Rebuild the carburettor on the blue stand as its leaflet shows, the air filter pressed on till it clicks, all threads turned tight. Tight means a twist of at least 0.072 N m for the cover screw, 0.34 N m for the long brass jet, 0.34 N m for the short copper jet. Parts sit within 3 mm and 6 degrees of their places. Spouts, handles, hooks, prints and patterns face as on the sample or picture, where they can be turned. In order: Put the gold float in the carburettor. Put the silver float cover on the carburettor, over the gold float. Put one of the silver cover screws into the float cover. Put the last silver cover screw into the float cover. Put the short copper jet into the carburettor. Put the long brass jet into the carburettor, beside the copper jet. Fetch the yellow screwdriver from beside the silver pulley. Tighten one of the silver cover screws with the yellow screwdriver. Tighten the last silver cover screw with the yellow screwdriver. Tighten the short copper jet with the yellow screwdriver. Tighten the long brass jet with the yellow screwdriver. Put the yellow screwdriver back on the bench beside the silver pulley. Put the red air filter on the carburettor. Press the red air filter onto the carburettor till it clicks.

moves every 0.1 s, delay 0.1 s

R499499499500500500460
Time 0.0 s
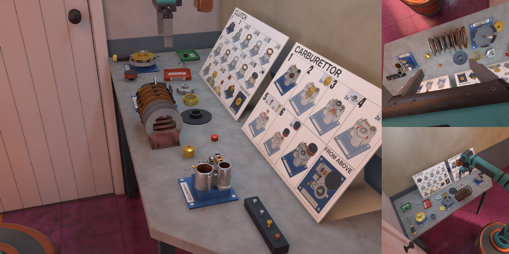C530 R482574493500600500479500598110

R501505495500501500460
R504513489500502500460
R509526480500503500460
R513537472500504500469
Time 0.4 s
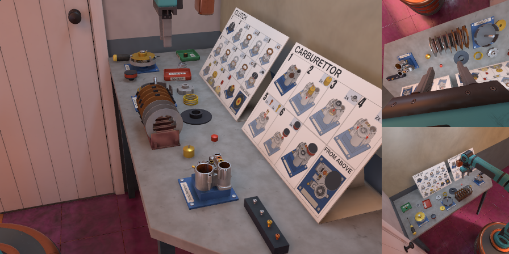C530 R482576491500600500480500598045

R516546466500505500500
R517550464500506500500
R517551463500506500500
R518552463500506499500
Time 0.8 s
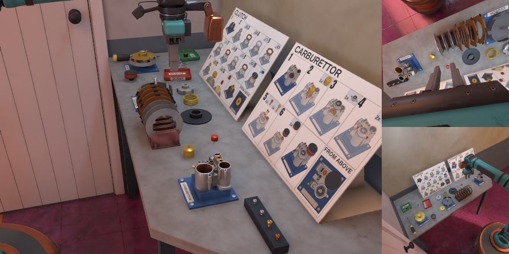C530 R488592480499600500486500599024

R518552463500506499500
R517552463500506499500
R515553468500505500500
R512555474500504500500
